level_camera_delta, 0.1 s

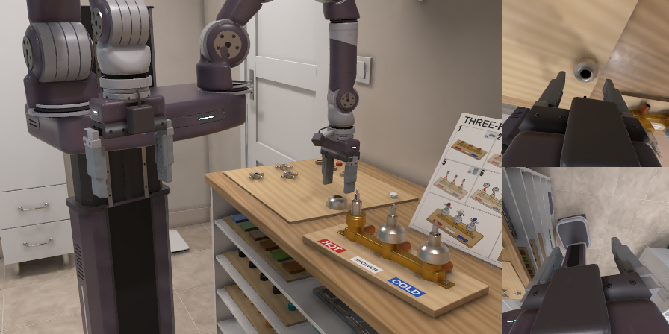R -174 231 708, 0 100 0, -77 0 -64, 94. L 223 421 1245, -1 100 0, 53 0 -85, 73. Base. Camera 491, 0 29 96, 100 1 0

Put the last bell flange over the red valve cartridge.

R500500500 L500515500 B500500500
